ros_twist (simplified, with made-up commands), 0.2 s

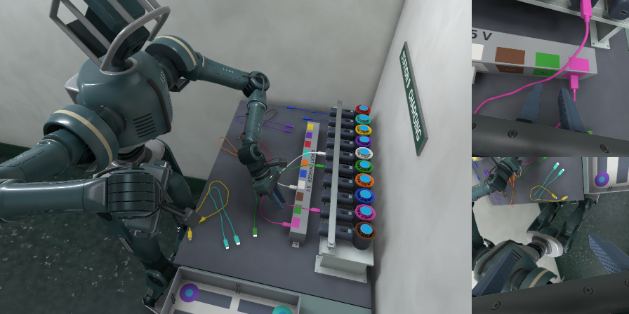R 356 -313 469, -28 52 -80, 14 -81 -57, 110. L 504 92 72, 62 -10 -77, 0 -99 13, 25. Base. Camera 680 -649 1012, -30 65 -69, 91 41 -1

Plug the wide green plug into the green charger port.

right_twist: {linear: {x: 0.000, y: 0.000, z: 0.000}, angular: {x: 0.00, y: 0.00, z: 0.00}}
right_gripper: {position: 0.110}
left_twist: {linear: {x: -0.036, y: -0.064, z: 0.171}, angular: {x: 0.24, y: 0.34, z: -1.42}}
left_gripper: {position: 0.025}
cmd_vel: {linear: {x: 0.000, y: 0.000}, angular: {z: 0.00}}
